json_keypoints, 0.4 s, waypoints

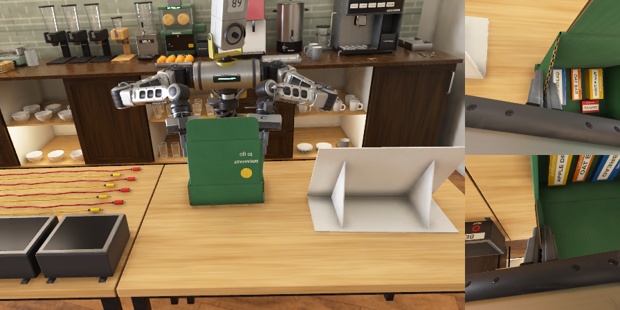R 555 -131 185, 52 11 -84, -21 98 0, 2. L 555 121 184, 52 -11 -85, -21 -98 0, 2. Base. Camera 1588 49 702, -89 -2 -46, -1 100 -4
{"right": {"points": [491.8, -144.9, 286.3, 557.0, -142.2, 185.0, 552.3, -120.4, 185.0]}, "left": {"points": [492.3, 134.3, 286.0, 552.1, 109.6, 184.3, 556.9, 131.4, 184.3]}, "base": [0.0, 0.0, 0.000]}

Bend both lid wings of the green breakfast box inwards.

{"right": {"points": [504.8, -186.5, 294.0, 571.7, -171.2, 192.2, 542.1, -128.8, 192.3]}, "left": {"points": [505.5, 175.6, 292.1, 541.9, 117.2, 190.4, 572.2, 159.3, 190.3]}, "base": [0.0, 0.1, 0.000]}
